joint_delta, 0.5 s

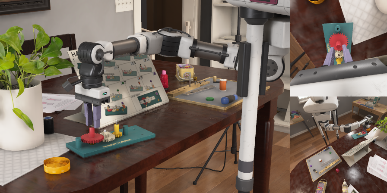R joints -53 101 -93 69 -79 91 4, 268 629 88, 1 1 -100, 89 46 2, 25. Torso joints 659. Base. Camera -1139 999 583, 90 -35 -27, -37 -93 -1

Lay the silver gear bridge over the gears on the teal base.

R698553539761556484844519 B500500500
